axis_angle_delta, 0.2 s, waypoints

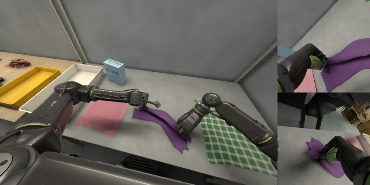R 321 -205 882, 0 0 -100, -72 69 0, 0, tips 14 41 125, 22 49 125, 5 51 126, -13 47 122, -27 49 109. L 456 40 881, 0 -1 -100, -99 16 0, 0, tips 16 -41 124, 22 -53 127, 4 -48 125, -12 -47 122, -28 -48 109. Base. Head 10 49. Camera 99 13 1416, 65 12 -75, 18 -98 0

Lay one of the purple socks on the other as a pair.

right position: -2.2 1.2 -2.0; rotation: 0.55 0.80 -0.24 0.2; thumb: 0.8 4.6 -2.9; index: -0.5 -2.7 -1.5; middle: 0.0 -1.4 -0.8; ring: 0.0 0.1 0.0; little: 0.0 0.1 0.0
left position: -2.2 1.2 -2.0; rotation: 0.46 0.87 -0.16 0.3; thumb: 0.6 -4.3 -2.7; index: -0.4 2.9 -1.5; middle: 0.1 1.3 -0.7; ring: 0.0 0.0 0.0; little: 0.0 0.0 0.0
base: 0.0 0.0 0.0
head: -0.2 0.0
